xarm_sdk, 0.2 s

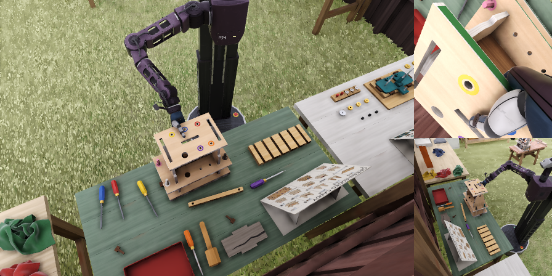R 611 -285 336, 93 36 6, 10 -11 -99, 6, tips 12 28 104, 17 47 105, 2 45 105, -10 43 102, -23 41 91. Base. Camera 1171 -281 1300, -49 9 -87, 15 99 1
arm.set_servo_cartesian([611.1, -284.9, 335.5, -86.8, -7.7, -69.6])
arm.set_gripper_position(61)
arm.move_thumb(12.1, 27.5, 104.2)
arm.move_index(16.9, 46.7, 105.5)
arm.move_middle(2.3, 45.1, 105.2)
arm.move_ring(-10.0, 43.0, 101.6)
arm.move_little(-23.4, 41.3, 91.2)
base.move(0.0, 0.0, 0.0)

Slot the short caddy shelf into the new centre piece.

arm.set_servo_cartesian([610.4, -284.6, 330.8, -86.4, -7.6, -69.6])
arm.set_gripper_position(0)
arm.move_thumb(13.0, 62.5, 84.4)
arm.move_index(16.4, 26.7, 95.6)
arm.move_middle(3.8, 35.3, 100.3)
arm.move_ring(-8.7, 34.3, 96.9)
arm.move_little(-22.9, 40.4, 90.9)
base.move(0.0, 0.3, 0.0)
